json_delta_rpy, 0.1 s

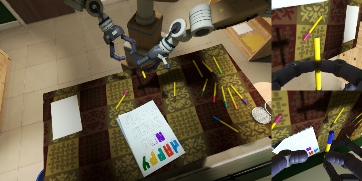R 395 116 202, 15 64 -76, -64 65 42, 25, tips 0 -21 130, 0 21 131. L 419 196 173, 47 -46 -76, 57 -50 65, 1, tips 0 10 130, 0 -8 131. Camera 753 387 734, -37 -27 -89, -48 88 -6

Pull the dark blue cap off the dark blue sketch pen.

{"right": {"position": {"x": -1.5, "y": 3.1, "z": -0.6}, "rotation": {"roll": -0.7, "pitch": 0.7, "yaw": -1.4}}, "left": {"position": {"x": 7.8, "y": -3.8, "z": -1.1}, "rotation": {"roll": -1.5, "pitch": -1.5, "yaw": 0.1}, "grip": 0.00}}
